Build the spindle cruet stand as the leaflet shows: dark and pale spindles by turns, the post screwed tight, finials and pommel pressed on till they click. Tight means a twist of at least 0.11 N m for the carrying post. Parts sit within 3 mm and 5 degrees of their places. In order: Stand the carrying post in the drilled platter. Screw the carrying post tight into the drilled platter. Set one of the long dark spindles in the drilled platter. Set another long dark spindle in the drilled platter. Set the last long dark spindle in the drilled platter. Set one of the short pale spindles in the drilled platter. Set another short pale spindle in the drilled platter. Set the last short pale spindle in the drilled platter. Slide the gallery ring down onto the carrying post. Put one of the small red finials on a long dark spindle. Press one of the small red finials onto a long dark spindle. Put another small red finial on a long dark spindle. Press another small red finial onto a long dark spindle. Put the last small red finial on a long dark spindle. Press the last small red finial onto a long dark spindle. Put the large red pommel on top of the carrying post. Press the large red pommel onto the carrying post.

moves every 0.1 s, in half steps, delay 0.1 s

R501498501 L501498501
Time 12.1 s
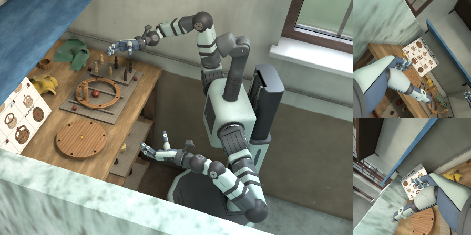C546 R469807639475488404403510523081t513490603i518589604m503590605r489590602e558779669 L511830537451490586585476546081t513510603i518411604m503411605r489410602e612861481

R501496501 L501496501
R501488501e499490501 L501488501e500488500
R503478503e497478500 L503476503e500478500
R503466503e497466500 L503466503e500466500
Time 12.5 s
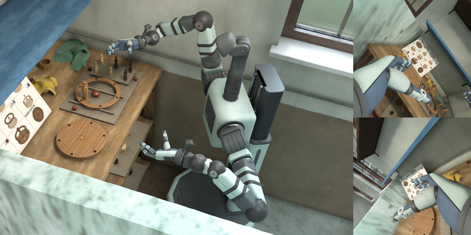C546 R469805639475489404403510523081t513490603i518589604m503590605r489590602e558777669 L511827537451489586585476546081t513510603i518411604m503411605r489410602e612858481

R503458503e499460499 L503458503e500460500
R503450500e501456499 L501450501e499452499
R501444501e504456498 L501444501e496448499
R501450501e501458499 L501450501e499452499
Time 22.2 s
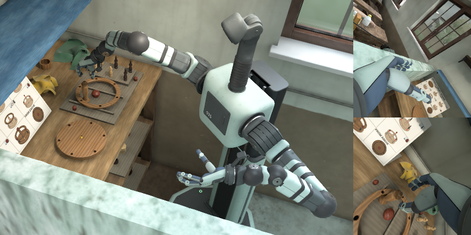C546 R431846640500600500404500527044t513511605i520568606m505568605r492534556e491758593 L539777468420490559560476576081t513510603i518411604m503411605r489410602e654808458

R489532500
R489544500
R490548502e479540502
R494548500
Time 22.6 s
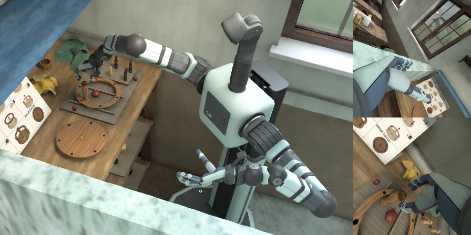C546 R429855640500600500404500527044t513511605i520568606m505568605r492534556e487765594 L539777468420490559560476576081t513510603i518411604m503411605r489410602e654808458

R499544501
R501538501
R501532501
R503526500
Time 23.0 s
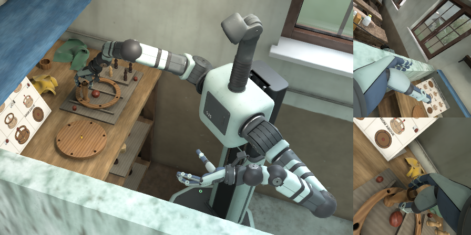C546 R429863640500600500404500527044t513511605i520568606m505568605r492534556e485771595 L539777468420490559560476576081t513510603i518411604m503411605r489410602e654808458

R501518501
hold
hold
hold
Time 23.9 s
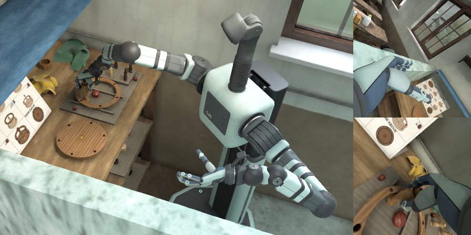C546 R429866640500600500404500527032t513517605i520562606m505562605r492534556e484772595 L539777468420490559560476576081t513510603i518411604m503411605r489410602e654808458

Rt500504500i500494500m500495500
Rt500504500i500494500m500495500
Rt500504500i500494500m500495500
Rt500501500i500498500m500499500
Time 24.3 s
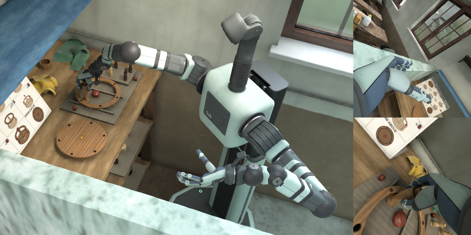C546 R429866640500600500404500527024t513519605i520556606m505556606r492534556e484772595 L539777468420490559560476576081t513510603i518411604m503411605r489410602e654808458

Rt500509498i500496499m500497499r500500499
Rt501517495i499493497m500494497r500500497
Rt502522493i499490496m500491496
R501496501t502520494r500500497
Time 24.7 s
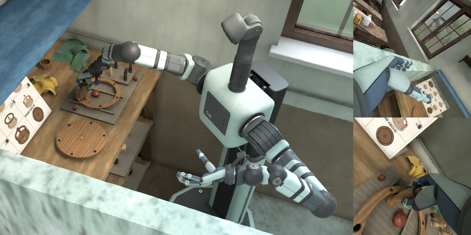C546 R429866640500600500404500527022t513521604i520555605m505556605r492534554e484772595 L539777468420490559560476576081t513510603i518411604m503411605r489410602e654808458

R501488501t502520494i498489497m499489496
R501478501r500500498
R503472500r500500498
R503468500
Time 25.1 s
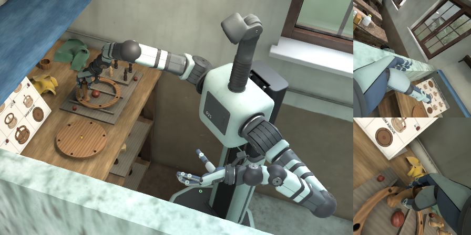C546 R429862640500600500404500527021t513521604i520555605m504555605r492534551e485770595 L539777468420490559560476576081t513510603i518411604m503411605r489410602e654808458

R501466501m500491497r500500498
R501474501
R501486501r500501498
hold
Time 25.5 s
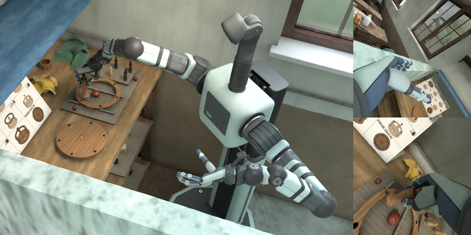C546 R429857640500600500404500527021t513521604i519555605m504556605r492534549e487766595 L539777468420490559560476576081t513510603i518411604m503411605r489410602e654808458

hold
Rm500490496r500501499
Re505484521
Re512464543
Re515460557
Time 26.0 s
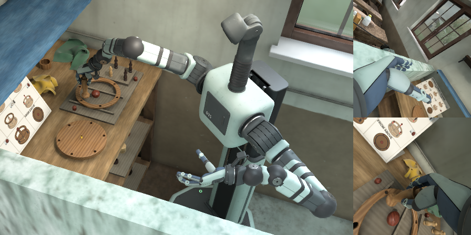C546 R428857640500600500404500527021t513521604i519555605m504555605r491536548e488762599 L539777468420490559560476576081t513510603i518411604m503411605r489410602e654808458

Re517464562
R503500503499500499500e518470563
R503500500e518476563
R497494486500490497500e515486540
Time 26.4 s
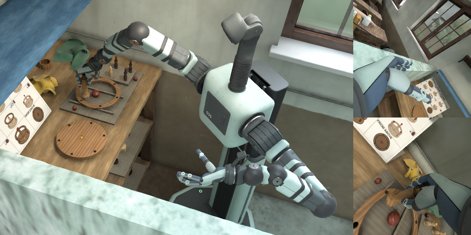C546 R429857641500600500404501527021t513521604i519555605m504555605r492536547e492756613 L539777469420490559560476576081t513510603i518411604m503411605r489410602e654808458

R489488471502476491500
R483484463502468489500
R483482460501466487500
R484484461500464489500
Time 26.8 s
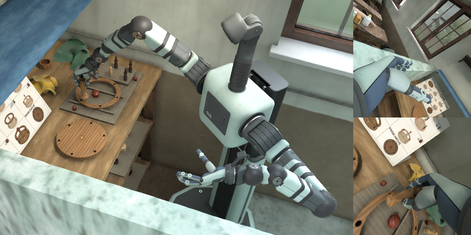C546 R426855634507600501401506510021t513521604i519555605m504555605r491536547e492755613 L539777468420490559560476576081t513510603i518411604m503411605r489410602e654808457

R484488461497464492500
R485490460495464493500
R485492460495464493500
R487494458495464493500
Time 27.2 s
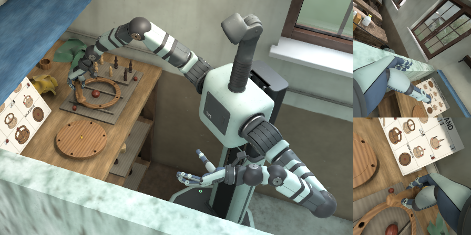C546 R422853626513599502402513483021t513521604i519555605m504555605r492536547e491757614 L539777469420490559560476576081t513510603i518411604m503411605r489410602e654808457

R487498458495464493500
R488498457495462493500
R491500459494464495500
R491500459494464495500
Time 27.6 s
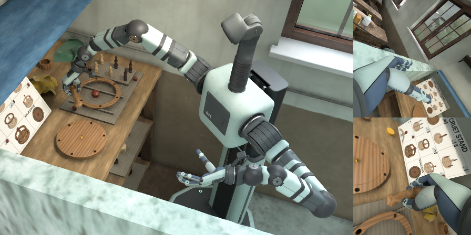C546 R420852616517598504412517457021t513521604i519555605m504555605r492536547e488762616 L539777468420490559560476576081t513510603i518411604m503411605r489410602e654808457

R494502459494464495500
R495504461494464497500
R498504460494464497500
R501502460493464496500
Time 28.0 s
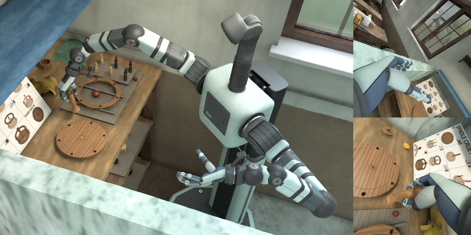C546 R418853608519598504427517434021t513521604i519555605m504555605r492536547e485770617 L539777468420490559560476576081t513510603i518411604m503411605r489410602e654808457

R501502460493464496500
R504502463493464499500
R508502464493464499500
R513500465493464499500
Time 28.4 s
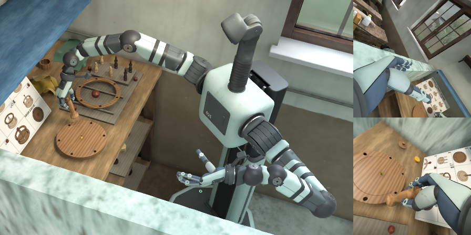C546 R418854599520598505448515416021t513521604i519555605m504555605r492536547e482779619 L539777468420490559560476576081t513510603i518411604m503411605r489410602e654808457

R516500468492462500500
R520500472490464502500
R522500476492464503500
R523498475493464505500
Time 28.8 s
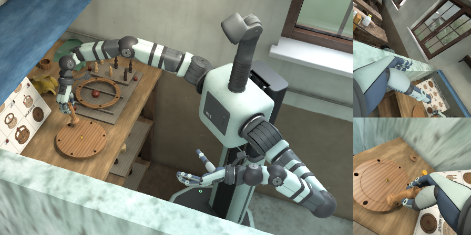C546 R421855593518598504472509404021t513521604i519555605m504555605r492536547e481786620 L539777468420490559560476576081t513510603i518411604m503411605r489410602e654808458

R524498476493464505500
R525498479493464505500
R525498482492464506500
R523498483493464505500
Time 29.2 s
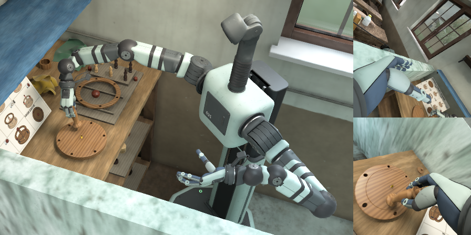C546 R425855588513599504499504400021t513521604i519555605m504555605r492536547e481789620 L539777468420490559560476576081t513510603i518411604m503411605r489410602e654808458

R523498483494464503500
R519496485494464503500
R516498485494464503500
R514498485494462503500
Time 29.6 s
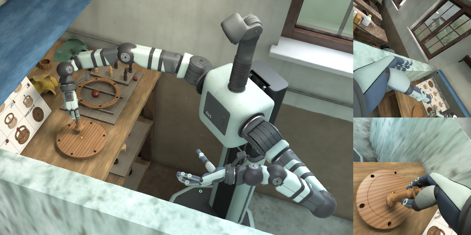C546 R429854584509600502525500403021t513521604i519555605m504555605r492536547e480794619 L539777468420490559560476576081t513510603i518411604m503411605r489410602e654808458

R514498485496462504500
R514496488495464506500e499502486
R512496490495464506500e499494486
R512496490496464507500e499494483
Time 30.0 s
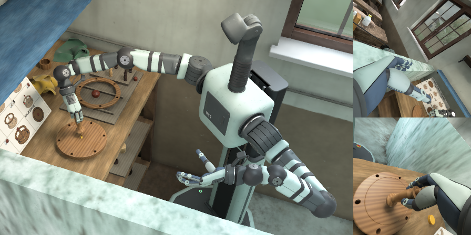C546 R431854582505600500551498414021t513521604i519555605m504555605r492536547e480795616 L539777468420490559560476576081t513510603i518411604m503411605r489410602e654808458

R512498490498466509500
R508496494497476506500
hold
hold
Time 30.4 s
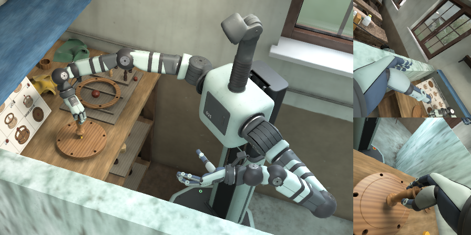C546 R432854580500600499568499426021t513521604i519555605m504555605r492536547e479795614 L539777468420490559560476576081t513510603i518411604m503411605r489410602e654808458

hold
hold
hold
R506498500
hold
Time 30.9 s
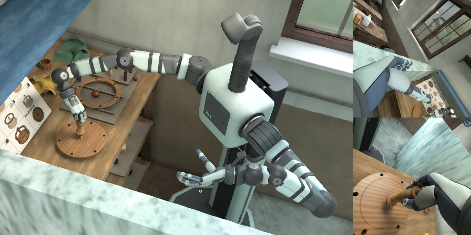C546 R432854580500600499567499426021t513521604i519555605m504555605r492536547e479795614 L539777468420490559560476576081t513510603i518411604m503411605r489410602e654808458

R504498501499500501500
hold
hold
R505510494503500500500
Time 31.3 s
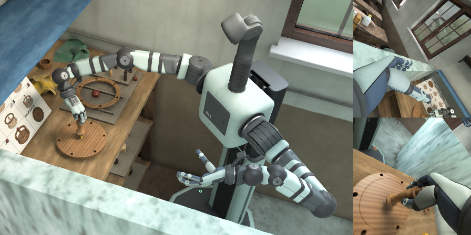C546 R432854580500600498567499426021t513521604i519555605m504555605r492536547e479794614 L539777468420490559560476576081t513510603i518411604m503411605r489410602e654808458

R509520490504500498500
R508520491
R506516497
R503512503
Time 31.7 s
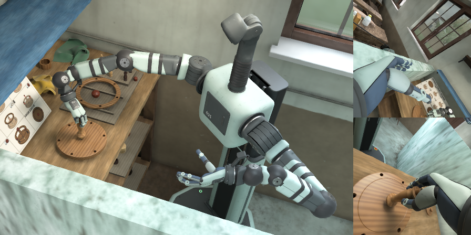C546 R433858578501600500567500426021t513521604i519555605m504555605r492536547e479796612 L539777468420490559560476576081t513510603i518411604m503411605r489410602e654808458

R503510503
R503510503
R503510500
R503506500
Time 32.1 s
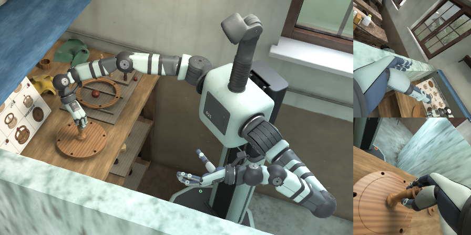C546 R433861578501600500567499426021t513521604i520555605m504556605r492536547e479798612 L539777468420490559560476576081t513510603i518411604m503411605r489410602e654808458

hold
hold
R501504501501526501500
R503504500501554501500
